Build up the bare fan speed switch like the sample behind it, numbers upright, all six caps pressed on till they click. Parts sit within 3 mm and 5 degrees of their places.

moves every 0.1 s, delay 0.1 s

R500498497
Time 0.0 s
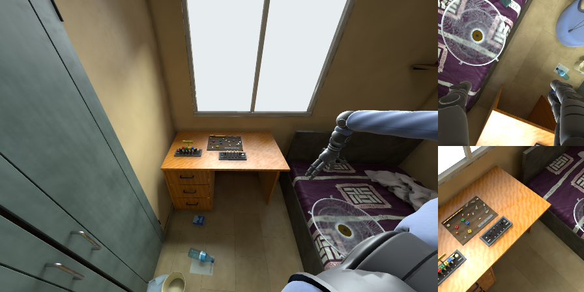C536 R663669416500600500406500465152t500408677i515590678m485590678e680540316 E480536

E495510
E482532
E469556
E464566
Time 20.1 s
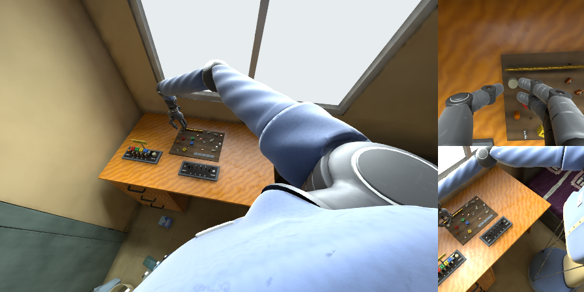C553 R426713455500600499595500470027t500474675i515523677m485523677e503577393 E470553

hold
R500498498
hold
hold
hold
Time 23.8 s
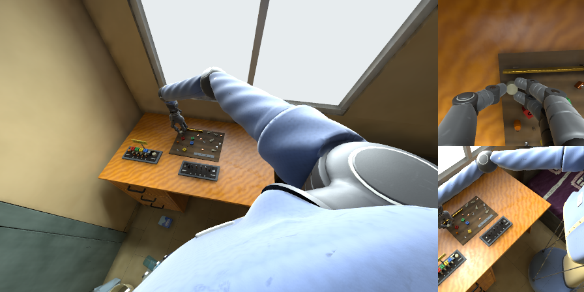C553 R426721454500600499595500470013t500481676i515516678m485517678e500582391 E470553

R506482492500503500500
R514483482500506500500
R522485470500509500500
R530485460500513500500e550487516
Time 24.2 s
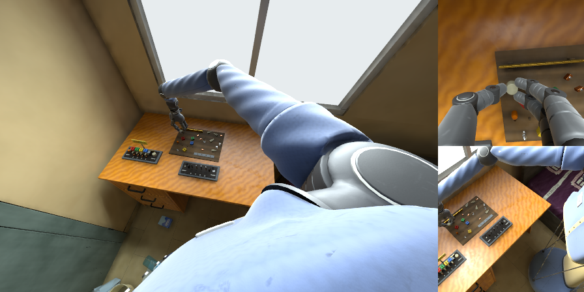C553 R429715451500600500594500466013t500481676i515516678m485516678e510576396 E470553

R535485453499516500500
R538487450499516500500
R538488450499516500500
R538489449498517500500
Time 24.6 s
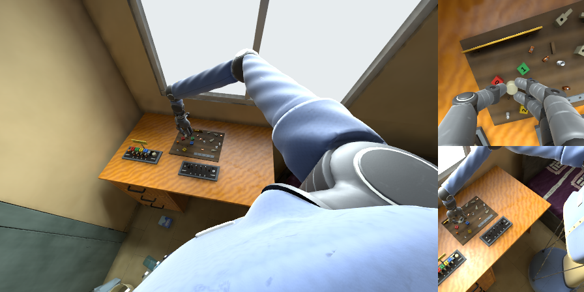C553 R443709432499600501584501446013t500481676i515516678m485516678e535571403 E470553

R538490449498517499500e543499502
R538491449499517499500
R537492449499517499500
R538494449498517499500
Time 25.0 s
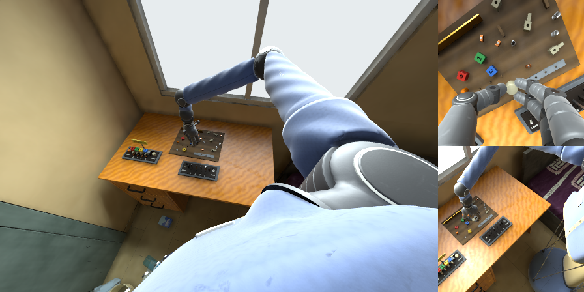C553 R460704410499600501568501426013t500481676i515516678m485516678e557569404 E470553

R538495449498517500500e538506495
R538497449499517500500e536506494
R538499450499516499500e533506494
R536501452499516499500e529509493
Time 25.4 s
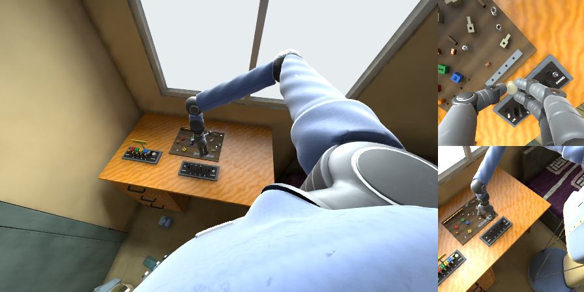C553 R476703389499600501546501411013t500481676i515516678m485516678e574572402 E470553

R534504455499515499500e529510493
R528508463499512500500e523510493
R520510472499509500500
R512508483499505499500
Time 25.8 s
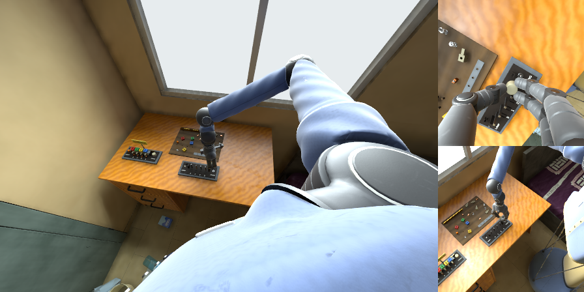C553 R491705371499600501526501403013t500481676i515516678m485516678e585575400 E470553

R506505490499503499500
hold
hold
hold
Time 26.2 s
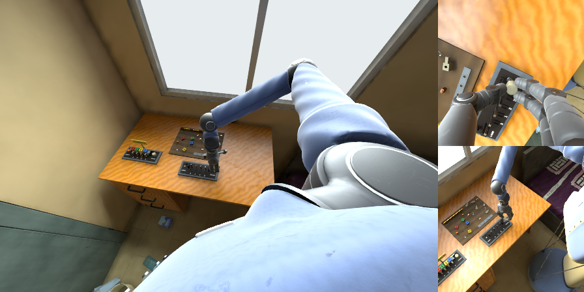C553 R495708366500600500520500402013t500481676i515516678m485517678e587578398 E470553

R500499499
hold
hold
R500500499
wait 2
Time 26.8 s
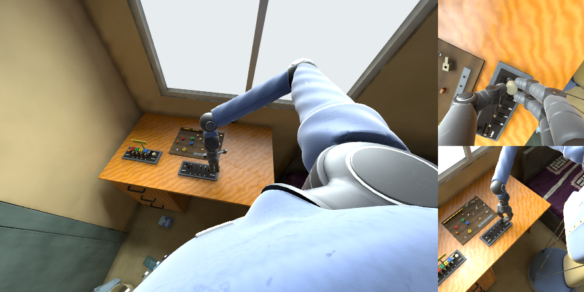C553 R495708366500600500520500402013t500481676i515516678m485517678e587578399 E470553

R499498499
hold
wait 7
R500504500
R499508500
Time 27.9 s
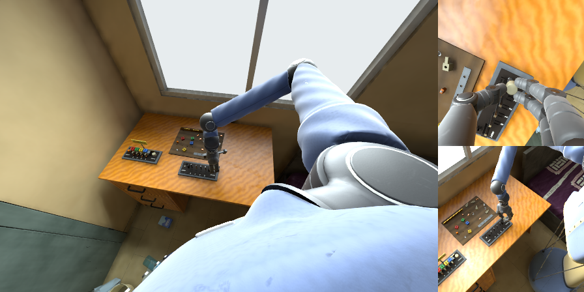C553 R495708366500600500520500402013t500481676i515516678m485517678e587578399 E470553

R499510500
R499509501
R499507500
R499504499
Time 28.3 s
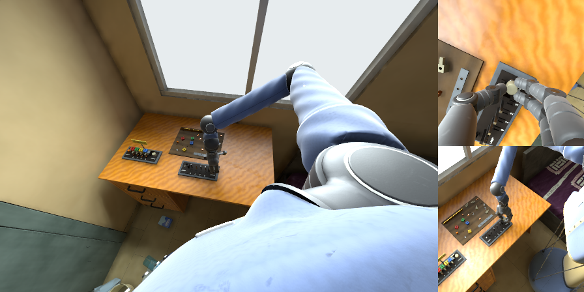C553 R494713367500600500520500402013t500481676i515516678m485516678e587581398 E470553

R500503498
R500504498
R500504499
R500503499i500496500
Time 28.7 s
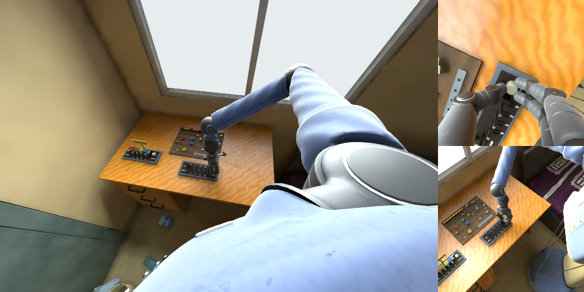C553 R494715367500600500520500402013t500481676i515516678m485516678e586582398 E470553

hold
hold
hold
hold
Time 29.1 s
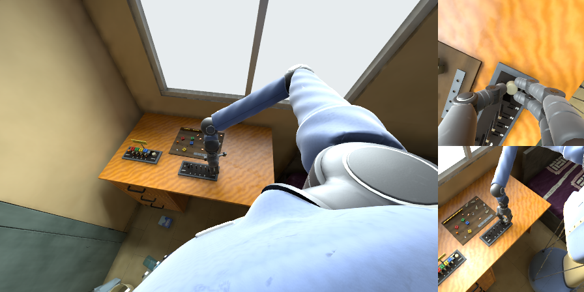C553 R495716367500600500520500402013t500481676i515516679m485517678e586583398 E470553

R499501499t500510496i500493497m500492497
R499503499t500518492i500487494m500485494
R500505499t500526487i500480491m500478490
R500507498t500527487
R500509498
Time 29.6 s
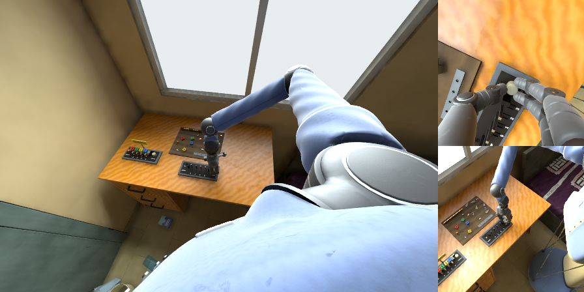C553 R494717367500600500520500402011t500482676i515515678m485516677e586583398 E470553

R500512498t500525488i500480491
R500513498e500506499
Re500505499
R500510498
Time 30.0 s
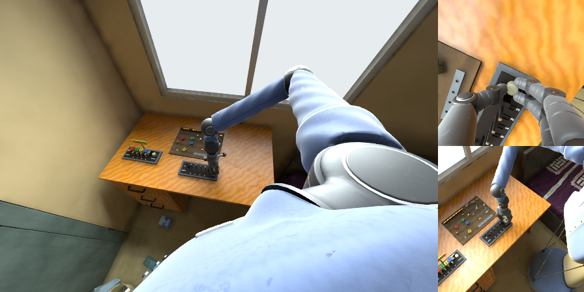C553 R494717368500600500520500402010t500482675i515515677m485515677e586584399 E470553

R500506498
R500501498
R500498498
R500496498
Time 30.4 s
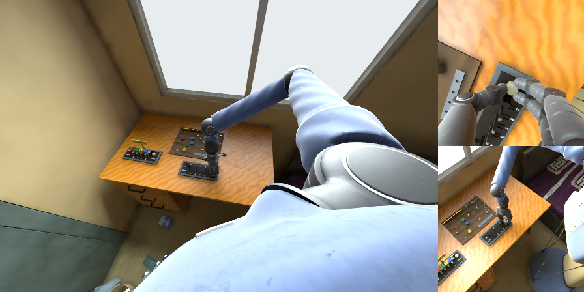C553 R494717368500600500520500402010t500482675i515515677m485515677e586583398 E470553

hold
R499496498
hold
hold
Rt500513494i500490496m500490496
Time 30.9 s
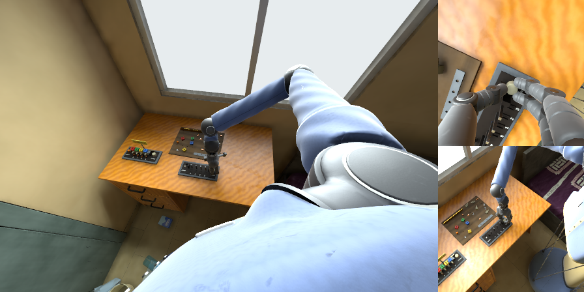C553 R494717367500600500520500402010t500482675i515514677m485515677e586583397 E470553

Rt500501500i500499500m500500501
Rt500499500i500501500m500501500
Rt500498500i500503500m500502500
Rt500497499i500503499m500503499
hold
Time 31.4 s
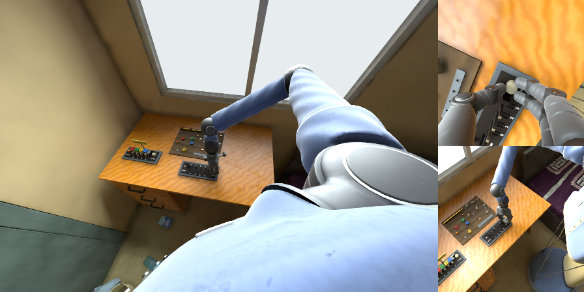C553 R494716367500600500520500402016t500479676i515517678m485517678e586583398 E470553

Rt500499500i500502500
Ri500504500m500503500
R500496499t500499501i500504501m500503501
R500491498m500503501
R499484499
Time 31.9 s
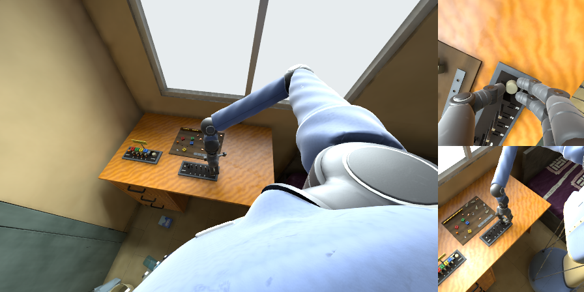C553 R494716367500600500520500402021t500477676i515521677m485521678e586583398 E470553

R496479502
R489477508t500501500i500499500m500498500
R479478517t500505499i500496499m500495499e487486506
R468482526t500501500i500499500m500498500e477487508
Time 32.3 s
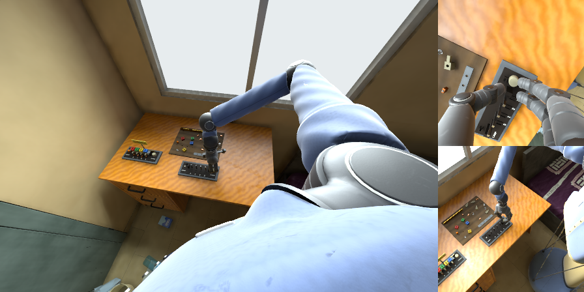C553 R492708369500600500520500402023t500476676i515522678m485522678e586578399 E470553

R460488533m500501500e470491508
R456494536e465495507
R454498538e463497506
R454501538501499501500
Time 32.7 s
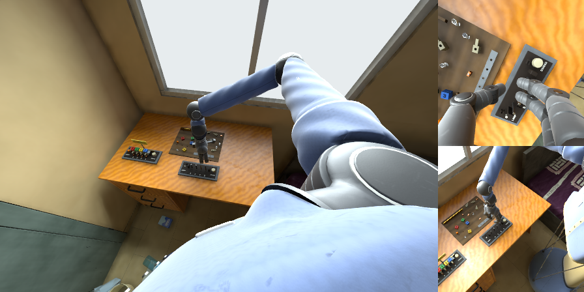C553 R476703383500600499520499402020t500478676i515521678m485521678e572574402 E470553

R455504537
R455506537
R455508537
R454509538e452506498
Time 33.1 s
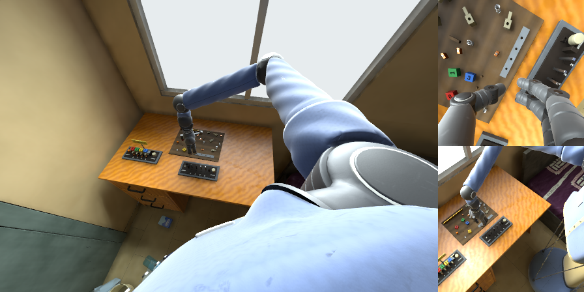C553 R456705400500600499521499402021t500478676i515521678m485521678e554575403 E470553

R454510538e449505496
R455509537502499500500
R458509535
R463508531
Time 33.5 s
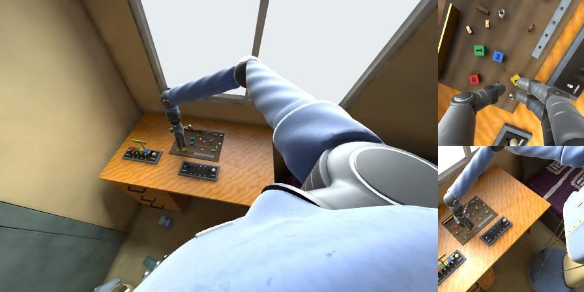C553 R436709417500600499522499402021t500478676i515521678m485521678e533577401 E470553

R471506524
R481504516
R490502508
R497501502
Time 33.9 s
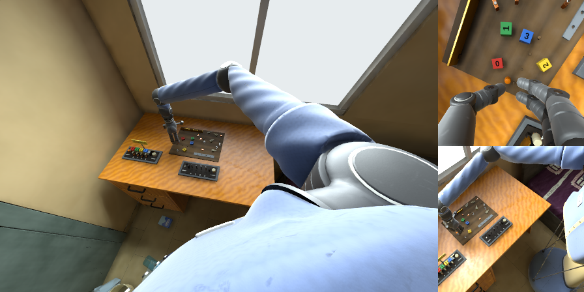C553 R423713428500600499522499402021t500478676i515521678m485521678e517580397 E470553

R500500500
hold
hold
hold
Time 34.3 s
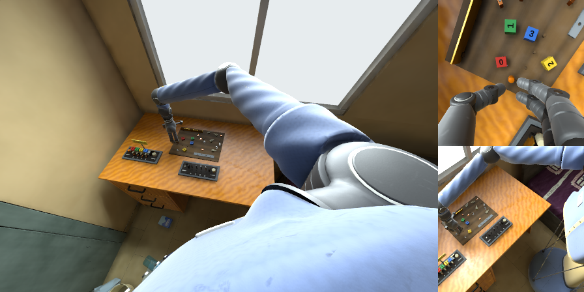C553 R422713429500600500522500402021t500478676i515521678m485521678e515581397 E470553

hold
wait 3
R500502498
R500507498
R500511499
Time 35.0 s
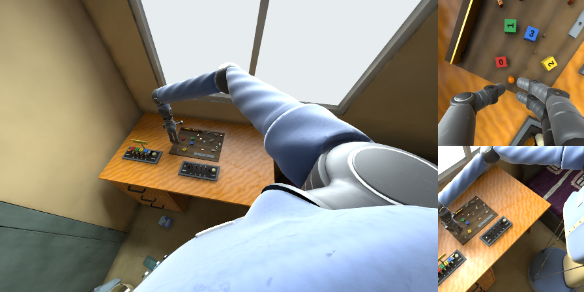C553 R422714429500600500522500402021t500478676i515521678m485521678e515581397 E470553

R500512499499500500500
R500510499
R500508499
R500505499
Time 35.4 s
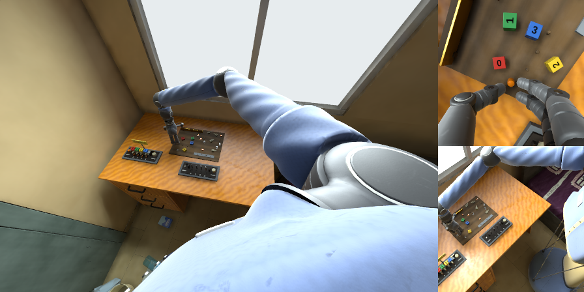C553 R422719429500600499522499402021t500478676i515521678m485521678e514585395 E470553

R500503498
hold
hold
Rt500503500i500496500m500496500
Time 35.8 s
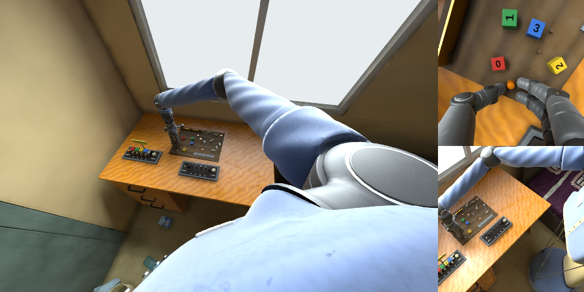C553 R422722429500600499522499402021t500478676i515521678m485521678e513586395 E470553

Rt500504500m500495500
Rt500504500i500495500m500495500
Rt500504500i500495500m500495500
Rt500504500i500495500m500495500
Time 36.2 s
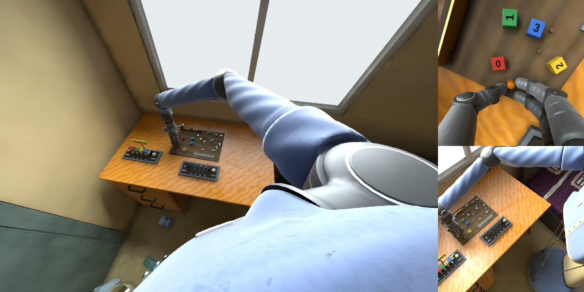C553 R422722429500600499522499402013t500481676i515517678m485517678e513586395 E470553

Rt500504500i500495500m500495500
Rt500499500i500501500m500495500
Rm500495500
R500499499t500502499i500498499m500500499
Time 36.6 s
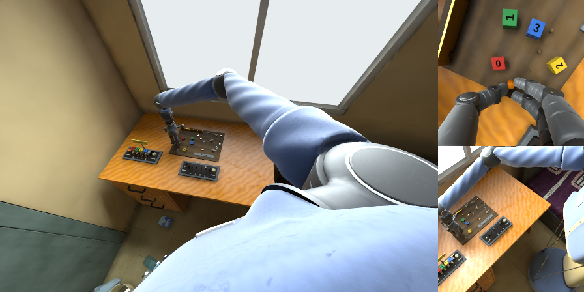C553 R422721429500600499522499402007t500483677i515515679m485511678e513586395 E470553

Rt500505499i500495499m500499499
Rt500506498i500494498m500498498
Ri500494498m500498499
hold
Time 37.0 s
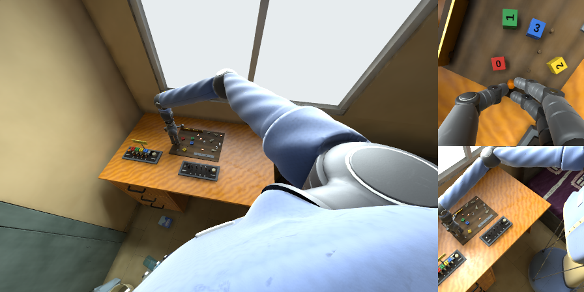C553 R422722429500600499522499402005t500484676i515515678m485509677e513586395 E470553

Rt500504499
hold
R500498499
R500495499
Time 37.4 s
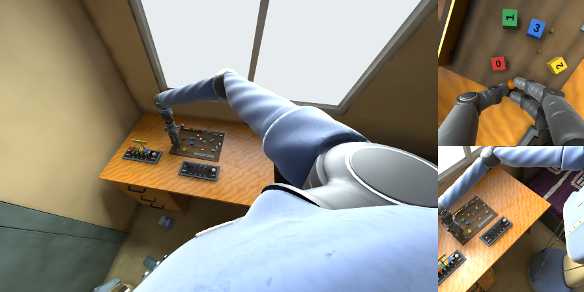C553 R422722429500600499522499402004t500485676i515515678m485508676e513586395 E470553

R500492498
R501488495
R503485490
R509485479500501500500
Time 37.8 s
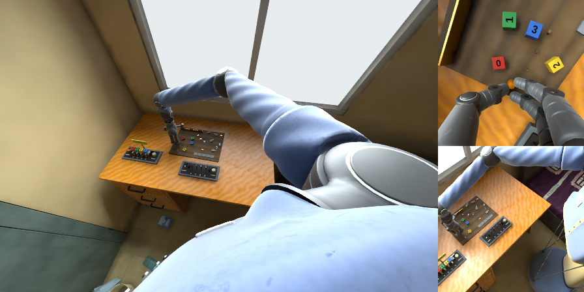C553 R422719428500600499522499402004t500485676i515515678m485508676e515584396 E470553

R514488467500503500500e523494507
R518491454500504500500
R521492445500504500500
R523494442500504500500
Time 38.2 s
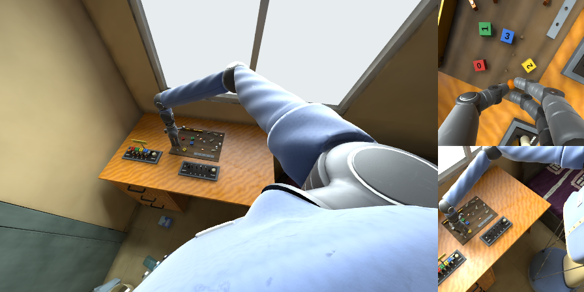C553 R428714415499600500518500402004t500485676i515515678m485508676e525581399 E470553

R523495442499504499500
R523496443499504499500e517505501
R520497447499504500500e515504501
R517498457499504500500
